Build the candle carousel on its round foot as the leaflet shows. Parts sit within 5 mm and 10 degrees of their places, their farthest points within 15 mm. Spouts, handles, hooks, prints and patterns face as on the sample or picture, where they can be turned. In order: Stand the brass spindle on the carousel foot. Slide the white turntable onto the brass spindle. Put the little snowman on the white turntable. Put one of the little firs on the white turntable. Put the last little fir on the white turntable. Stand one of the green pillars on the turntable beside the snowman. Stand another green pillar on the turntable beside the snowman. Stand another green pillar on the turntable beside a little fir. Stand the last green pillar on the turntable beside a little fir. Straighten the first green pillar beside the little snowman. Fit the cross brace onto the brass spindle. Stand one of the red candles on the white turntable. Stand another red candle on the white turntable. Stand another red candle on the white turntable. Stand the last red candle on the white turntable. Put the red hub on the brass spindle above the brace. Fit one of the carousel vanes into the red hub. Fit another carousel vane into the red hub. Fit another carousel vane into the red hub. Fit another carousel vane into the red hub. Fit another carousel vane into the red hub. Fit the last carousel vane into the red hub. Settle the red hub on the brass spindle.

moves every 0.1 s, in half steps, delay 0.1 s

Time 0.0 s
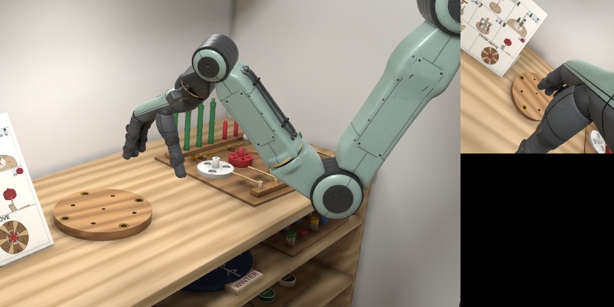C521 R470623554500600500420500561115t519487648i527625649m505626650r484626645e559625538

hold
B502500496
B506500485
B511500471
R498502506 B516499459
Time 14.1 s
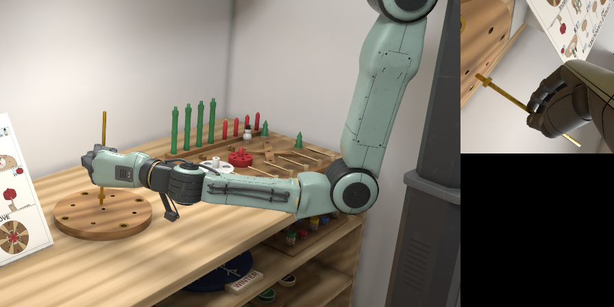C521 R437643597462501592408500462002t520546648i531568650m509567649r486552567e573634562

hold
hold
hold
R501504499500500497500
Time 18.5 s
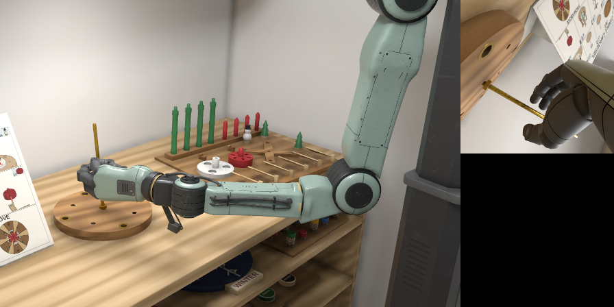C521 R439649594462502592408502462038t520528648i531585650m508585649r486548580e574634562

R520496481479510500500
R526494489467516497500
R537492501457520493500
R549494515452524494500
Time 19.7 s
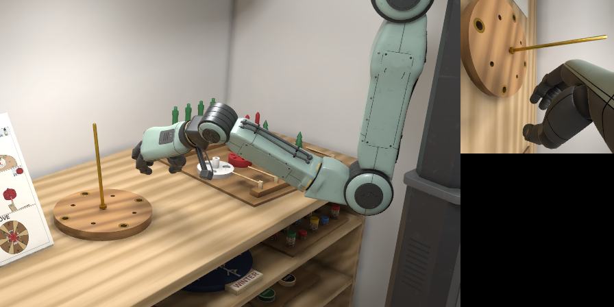C521 R471653619499575566400495504038t520528648i531585650m508585649r486548580e582634563

R548508584475514501500
R546508583476514503500
R543508583475514504500
R545508584475514504500
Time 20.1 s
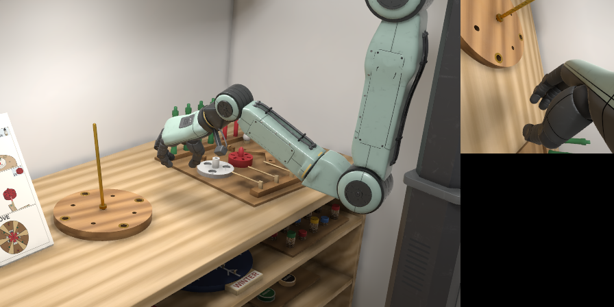C521 R482655637503587549401495516038t520528648i531585650m508585649r486548580e578634565

R546508586473516505500
R547510588472516507500
R547510588471516508500
R547510588465518512500
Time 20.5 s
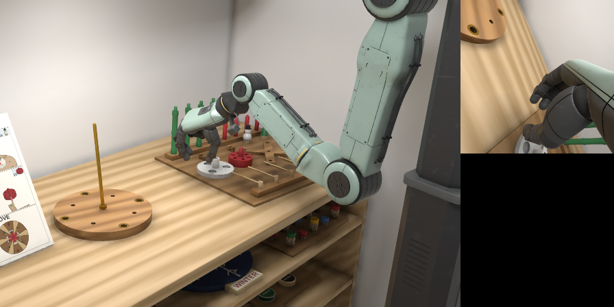C521 R492658655503596529404494528038t520528648i531585650m508585649r486548580e572633575

R548510590457520515500
R542508576454522518500
R529506554456522522500
R519504533457518523500
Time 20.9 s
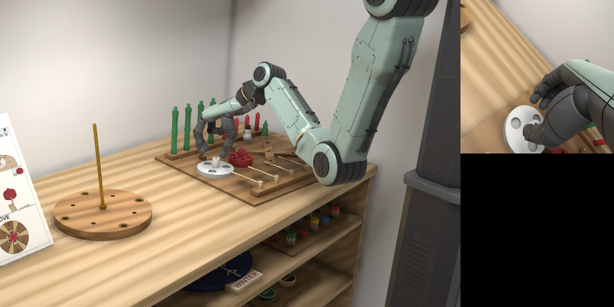C521 R501660672492600496410494544038t520528648i531585650m508585649r486548580e570629592

R511504518459516525500
R508506510466514520500
R505512507477510514500
R502508504488506508500
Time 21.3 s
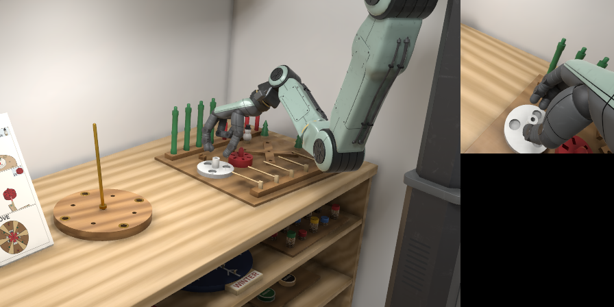C521 R503661674474591469417495555038t520528648i531585650m508585649r486548580e571627599

R501504501
hold
hold
R499508499t500501500i500499500m500499500
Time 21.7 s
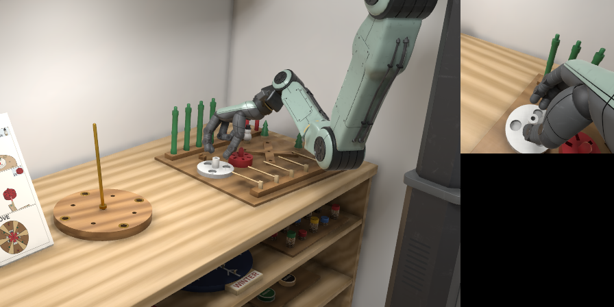C521 R503662675471590467418495557038t520528648i531585650m508585649r486548580e571627599

R500518500t500504500i500496500m500496500
R501524499
R501524499t500504500i500496500m500496500
R500522500t500503500i500496500m500496500
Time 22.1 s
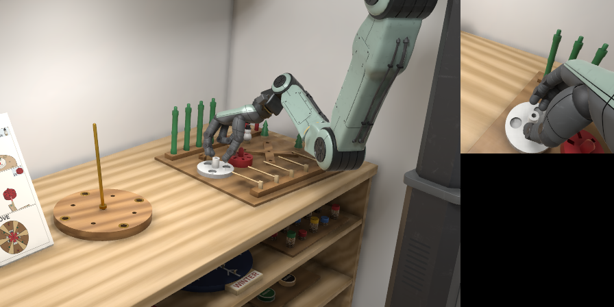C521 R503666675471590467418495557031t520531648i531581650m508581649r486548580e572627598

R500516500t500503500i500496500m500496500
R500508500t499503500i500496500m500496500
R500502500t499504500i500496500m500496500
R500500500t500504500i500496500m500496500
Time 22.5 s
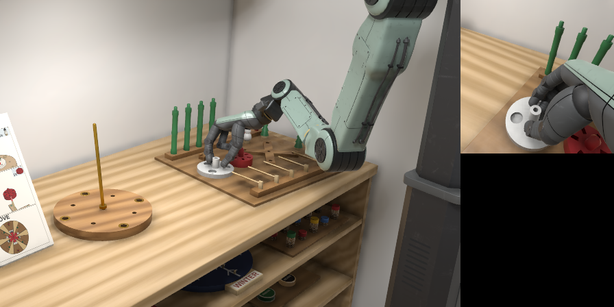C521 R503669675471590467418495557022t520535648i531576650m508576649r486548580e572627598

Rt500504500i500495500m500496500
Rt500504500i500495500m500496500
Rt500504500i500495500m500496500
Rt500500499i500499500m501500500
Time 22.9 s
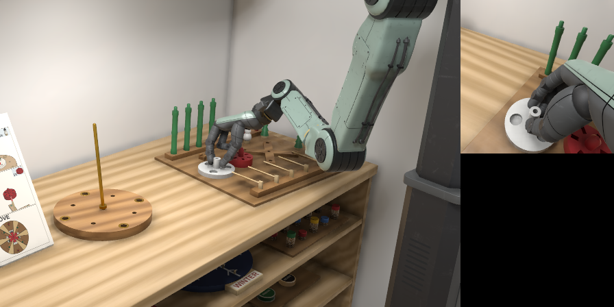C521 R503669675471590467418495557014t519538649i531571650m508572650r486548580e572627598

Rt500506498i499497499m500498499r500500499
R500494500t501512497i499495498m500496498r500500496
R500488500t502516496i498493497m499494497
R500482500t502514496r500500496
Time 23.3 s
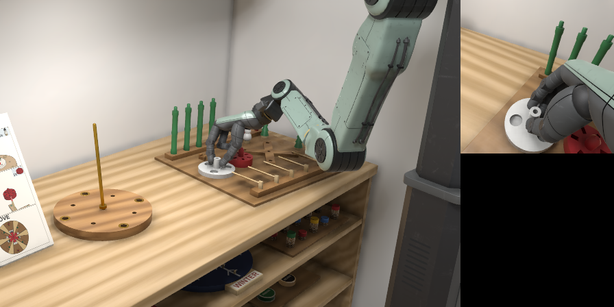C521 R503668675471590467418495557012t519540648i531571650m508571650r486548577e572627598

R500480500t502514496i499492498m500492497r500500497
R500486500i499492498r500500497
Rr500501497
Rm499493497r500501497
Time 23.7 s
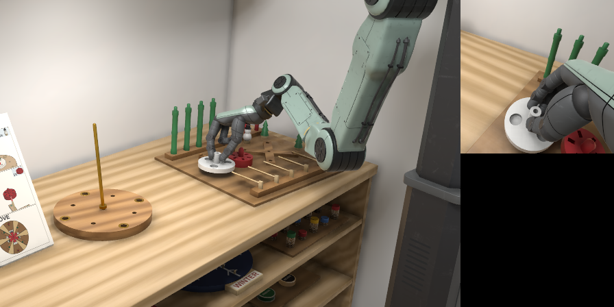C521 R503665675471590467418495557011t519540648i531570650m509571650r487548573e572627598

hold
R499496499r500501497
R492486490501502499500
R481472477501504499500
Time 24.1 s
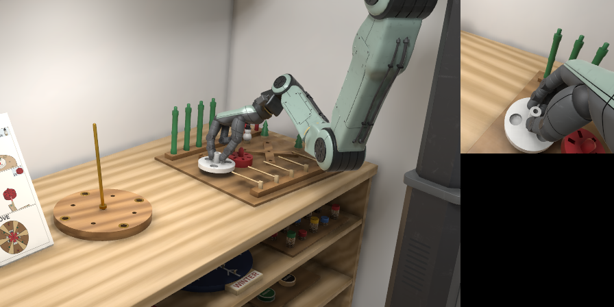C521 R503664674471590467418495557011t519540648i531570650m508571650r486550569e571628597

R464454454501504499500r500502498
R447442433501504499500
R436434422500506497500
R431430418
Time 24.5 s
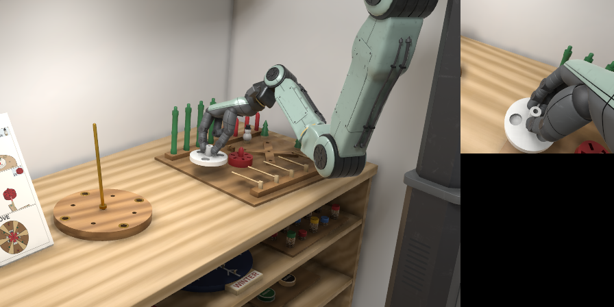C521 R494654663472591469420495560011t519540648i531570650m508571650r486552567e569630590

R431430415500504500500
R432430417499504501500
R432430417499504501500
R431428418
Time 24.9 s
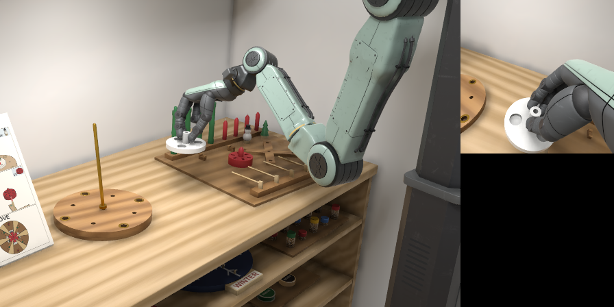C521 R479638644471591470423496563011t519540648i531570650m508571650r486552567e565630584

R430428417497502500500
R432430417497504500500
R432430417500504500500
R432432417500504500500
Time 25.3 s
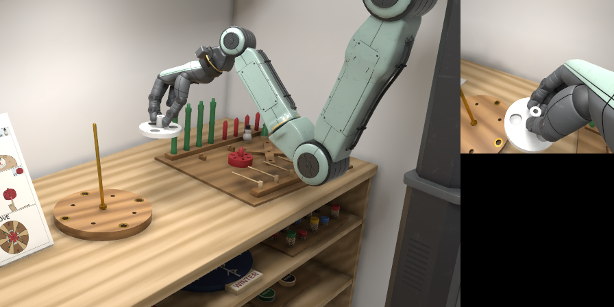C521 R463622625470591471425496566011t519540648i531570650m508571650r486552567e555628584

R437438424500506503500
R446448432500506503500
R464472451500506500500
R479494470501504499500
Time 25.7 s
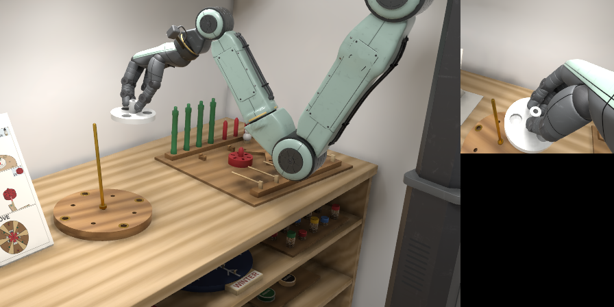C521 R450610609468591473428495569011t519540648i531570650m508571650r486552567e543625581

R490502488
hold
hold
hold
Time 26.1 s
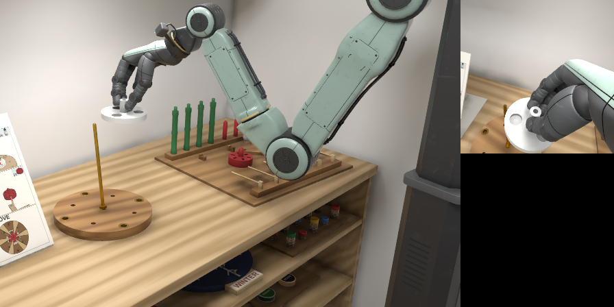C521 R448610607469591474429495570011t519540648i531570650m508571650r486552567e543625580

R487500491
R472502483501500501500
R461502478
R453502474
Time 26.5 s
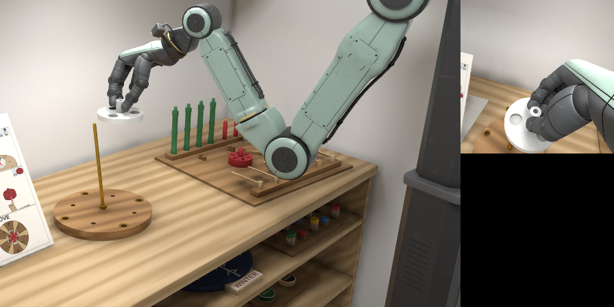C521 R444610604468591475429495570011t519540648i531570650m508571650r486552567e540624579

R452500472
R456502474
R471508482501500501500
R485512489
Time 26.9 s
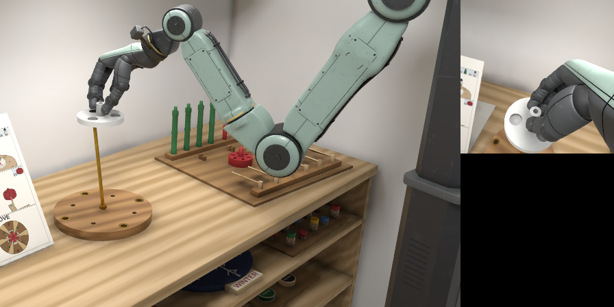C521 R434611598469591475429495570011t519540648i531570650m508571650r486552567e535622577

R496516496
R500516500
R501510501
hold
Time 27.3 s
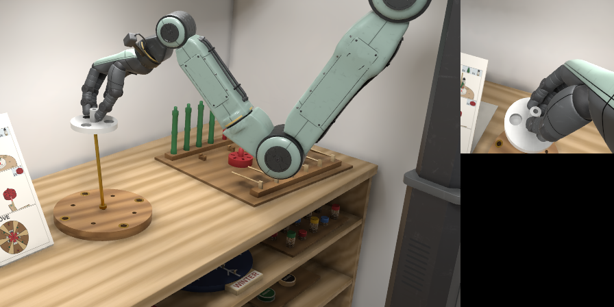C521 R433614598468591475429494570011t519540648i531570650m508571650r486552567e537623576

hold
hold
R509514502
R517530505
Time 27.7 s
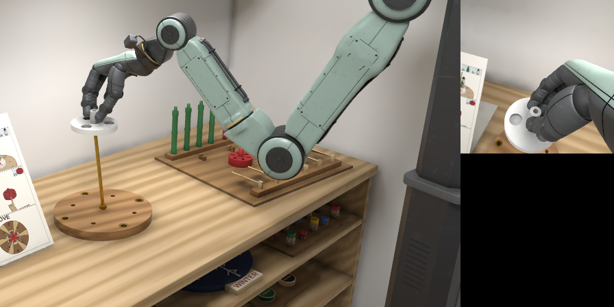C521 R433616598468591475429494570011t519540648i531570650m508571650r486552567e538623576

R522548506
R522566506
R513580504
R504584501
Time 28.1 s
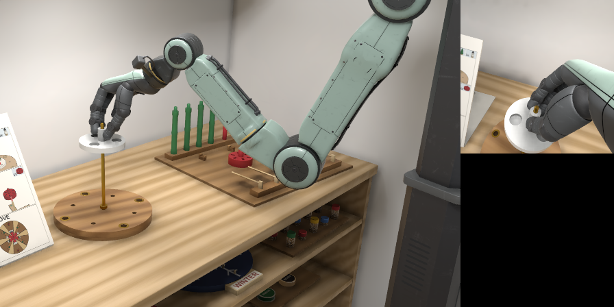C521 R437630599468591475429494570011t519540648i531570650m508571650r486552567e549628574

R500582500500500500500
R500584500
R500584500
R500580500
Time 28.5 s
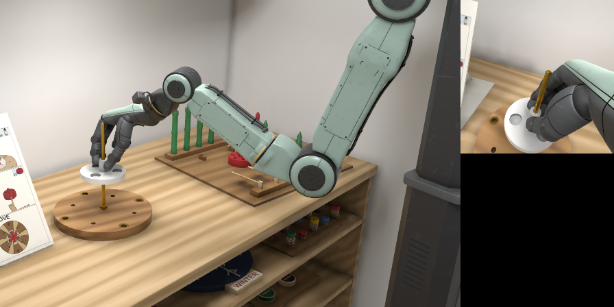C521 R437649599469592475429495570011t519540648i531570650m508570650r486552567e556631571

R500570500
R501558499
R501540499
R500524500
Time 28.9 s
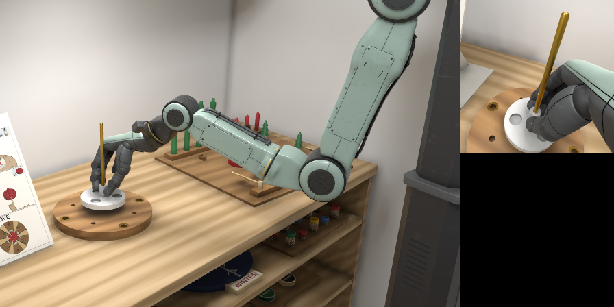C521 R437662599468591475429494570011t519540648i531570650m508570649r486552567e560632570

R501512501
hold
R500500500
hold
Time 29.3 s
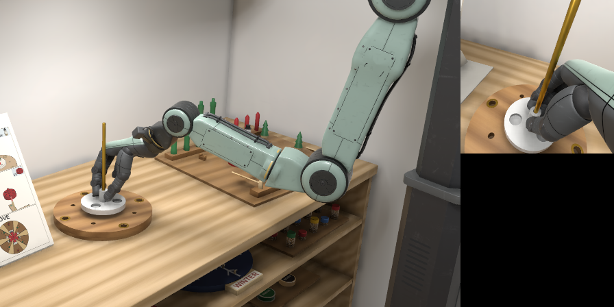C521 R437663599468591475429494570011t519540648i531570650m508570649r486552567e560632570

hold
Rt502513496m500494497
Rt501506499i499497499m500497499
Rt500499500i500501500m500501500
hold
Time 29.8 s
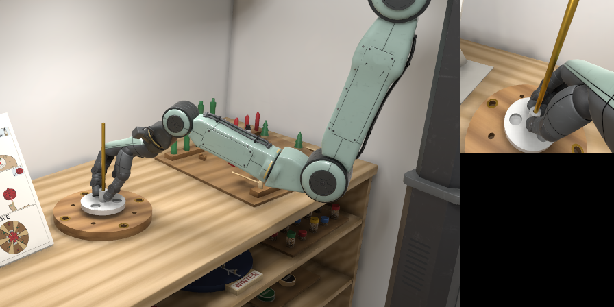C521 R437663599468591475429494570012t520539649i531571650m508570649r486552567e560632570

Ri500501500m500501500
Rt500499500m500501500
Rt500498500i500502500m500502500
Rt500494500i500507500m500507500r500499502
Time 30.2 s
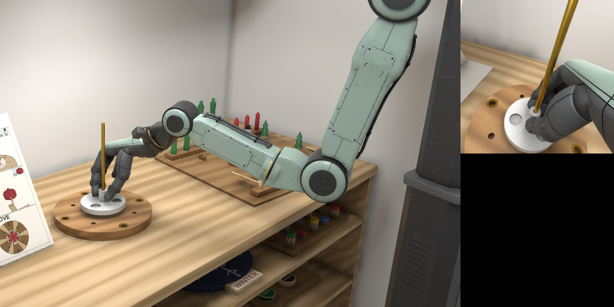C521 R437663599468591475429494570015t519538649i531573650m508572650r486552567e560632570

Rt500491500i500510500m500509500r500498506
Rt500490500i500511500m500511500
Rt500494500r500499507
Rr500499506
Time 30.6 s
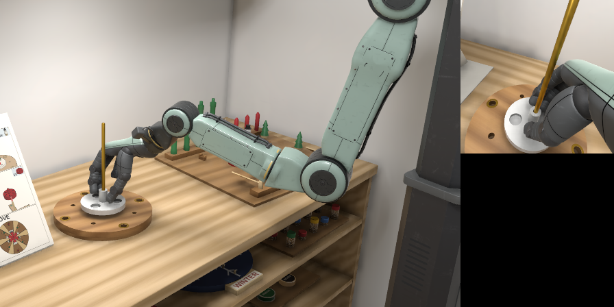C521 R437663599468591475429494570036t519528649i531584650m508583650r486550573e560632570

Rr500499506
hold
hold
hold
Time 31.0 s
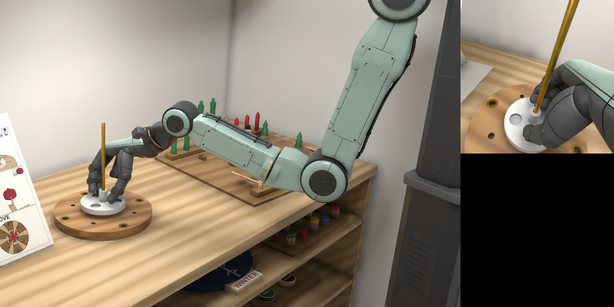C521 R437663599468591475429494570040t519527649i531586650m508586650r487549580e560632570

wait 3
R504494504
R510484509
R513478512
R515478513
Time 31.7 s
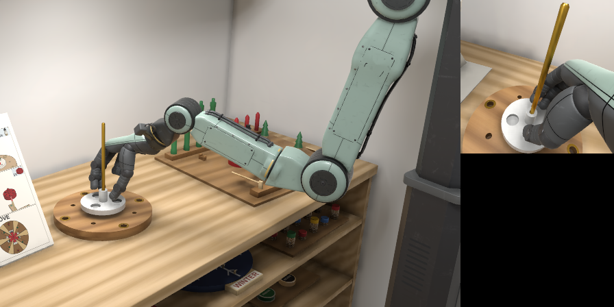C521 R439660601468591475429494570040t519527649i531586650m508586650r487549580e561632570

R515482513501506499500
R513488512501514499500
R515494516501518499500
R517498526501518499500
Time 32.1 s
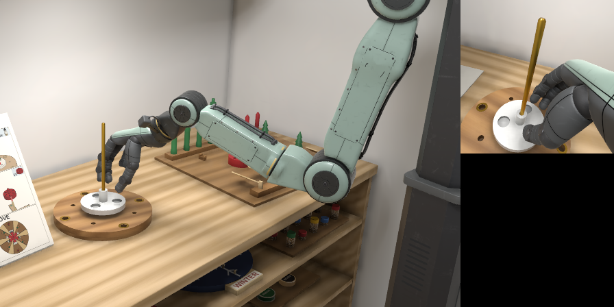C521 R443657604467592479435494576040t519527649i531586650m508586650r487549580e563632570

R512498522501512499500
hold
R501502501
R500502500500500500500
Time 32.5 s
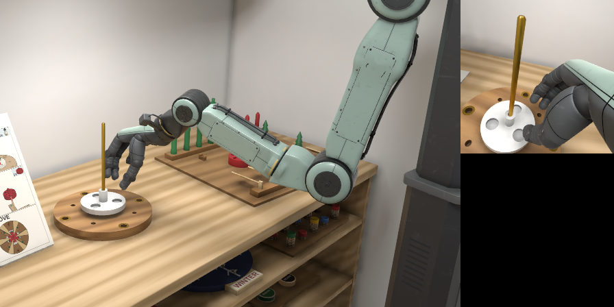C521 R444657607466592481439494579040t519527649i531586650m508586650r487549580e563632570

R500500500
Rt500498501i499503501m500498499
Rt500488502i497514502m499485490
Rt500475501i496528501m499471470
Rt501472500i492531498m500474455
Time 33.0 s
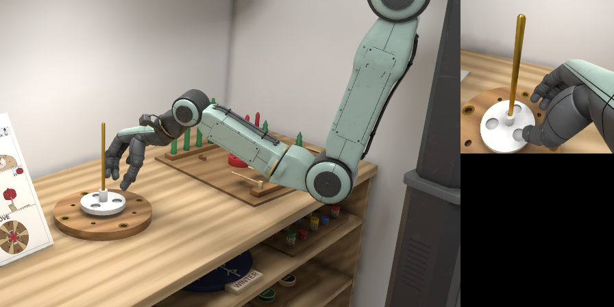C521 R444657607466592481439494579047t519519650i529596652m507575642r487549580e563632570

Rt500473497i493522497m502484459
Rt500484497i493511497m501495476
Ri497504498m500497491
Rm500500494
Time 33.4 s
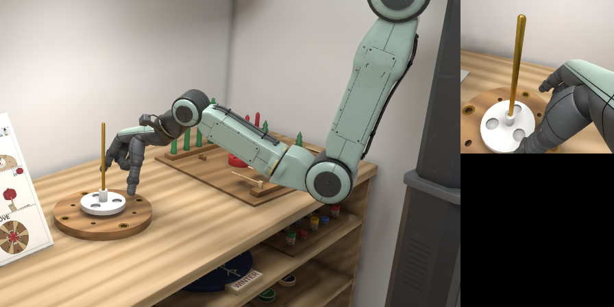C521 R444657607466592481439494579080t519489648i520623649m508552595r487549580e563632570

Rm500501495
Rt500501500i499494501
R509500511500504500500t500504501i499489502
R518498527500508500500t500507501i500488501
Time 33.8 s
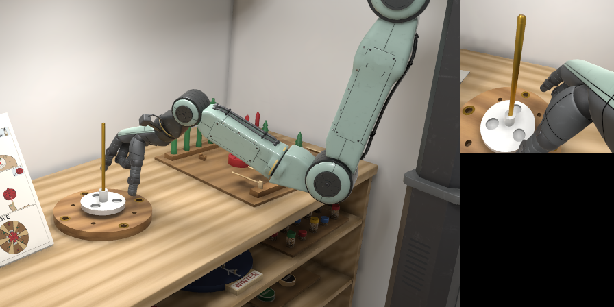C521 R444657607466592481440494579079t519488648i519621649m508553590r487549580e563632570

R534498552501512499500t500509501i500489501
R547498576501516496500t500510500i500490500
R556496589501518496500t500510500i500490500
R561494599504520496500t500510500i500489500
